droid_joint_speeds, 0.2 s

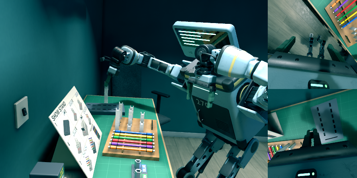R joints 148 71 -103 100 -96 91 -121, 535 -468 214, 30 -18 -94, -51 -86 0, 9. L joints 153 42 -88 115 121 -100 76, 398 169 290, 0 0 -100, 0 -100 0, 110. Torso joints 354. Base. Camera 1175 856 601, -52 -81 -27, -85 52 6

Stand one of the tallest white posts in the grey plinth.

[0.03, 0.16, -0.09, -0.58, 0.00, -0.19, -0.84, 1.00, 0.01, 0.00, 0.01, -0.01, 0.01, -0.01, 0.00, 0.00, -0.006, 0.000, 0.000, 0.00]
